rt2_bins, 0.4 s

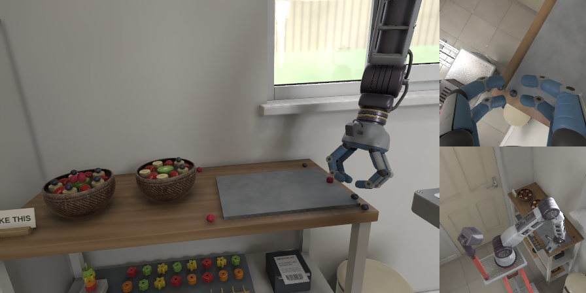R 209 -388 53, 30 18 -94, 52 -86 0, 24, tips 18 -20 131, 18 20 131, -18 19 131, -18 -20 131. Camera 559 118 329, -8 -95 -29, -99 10 -5

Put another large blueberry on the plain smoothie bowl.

0 128 128 121 128 128 128 205 128 128 128 128 128 128 128 128 128 128 128 128
